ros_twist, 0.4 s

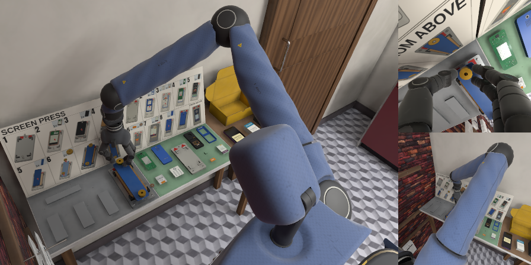R 771 -26 65, 0 0 -100, -65 -76 1, 30, tips 0 -27 176, 15 25 178, -15 26 179. Base. Camera -37 348 1057, 51 -52 -69, -64 -76 9

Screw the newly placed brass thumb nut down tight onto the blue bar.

twist: {linear: {x: -0.005, y: 0.001, z: -0.001}, angular: {x: 0.00, y: 0.01, z: 1.93}}
gripper: {position: 0.030}
thumb: {thumb_x: 0.000, thumb_y: 0.000, thumb_z: 0.000}
index: {index_x: 0.000, index_y: 0.000, index_z: 0.000}
middle: {middle_x: 0.000, middle_y: 0.000, middle_z: 0.000}
cmd_vel: {linear: {x: 0.000, y: 0.000}, angular: {z: 0.000}}
